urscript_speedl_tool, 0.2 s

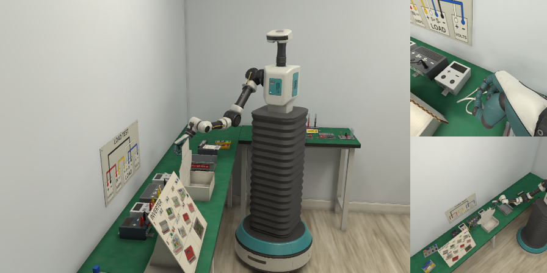R -152 785 2134, 10 87 -48, -99 10 -1, 0, tips 18 38 107, 20 51 108, 6 45 63, -11 43 56, -22 41 51. Base. Camera 920, 0 30 96, 100 1 0

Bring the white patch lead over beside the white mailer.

speedl(in_tool([-0.038, -0.085, 0.099, 0.17, -0.06, -0.09]), a=5)
rq_move(254)
set_thumb([0.000, 0.000, 0.000])
set_index([0.000, 0.000, 0.000])
set_middle([0.000, 0.000, 0.000])
set_ring([0.000, 0.000, 0.000])
set_little([0.000, 0.000, 0.000])
set_base([0.000, 0.000, 0.00])
